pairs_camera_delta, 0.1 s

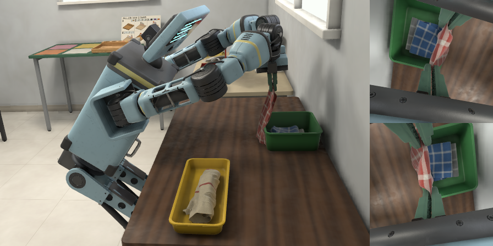R 330 -133 1466, 16 87 47, 98 -9 -17, 4. L 345 -177 1544, 13 97 21, -98 10 16, 5. Base. Camera 645, -6 -93 -35

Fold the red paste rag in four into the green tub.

R: position x=+27 y=+8 z=+0 rotation rx=-0.5 ry=+2.0 rz=-3.9 grip=-3 | L: position x=+28 y=+9 z=+0 rotation rx=-0.5 ry=+0.7 rz=-4.1 grip=-1 | base forward=+0 left=+0 turn_left=+0.0
